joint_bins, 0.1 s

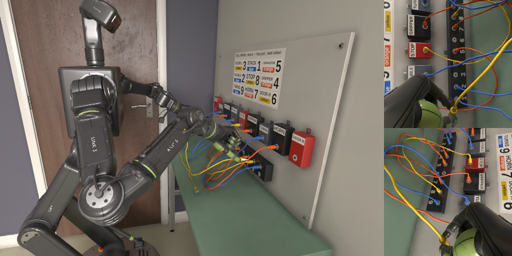R joints 10 51 -1 129 45 -66 -39, 479 -306 207, 61 -36 -71, 53 85 3, 3, tips 12 33 125, 16 57 125, 7 44 66, -10 42 59, -21 40 53. L joints 72 46 -89 136 14 -92 35, 454 162 188, 49 51 -70, -76 64 -7, 2, tips 14 -34 125, 16 -57 127, 7 -44 65, -10 -42 58, -21 -41 53. Torso joints 446. Base. Camera 176 -890 497, 23 93 -29, 97 -24 2

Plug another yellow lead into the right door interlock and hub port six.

127 133 134 121 148 133 110 0 128 128 128 128 128 128 128 128 128 128 128 128 128 128 128 134 120 126 128 132 132 124 0 128 128 128 128 128 128 128 128 128 128 128 128 128 128 128 128 128 128 128
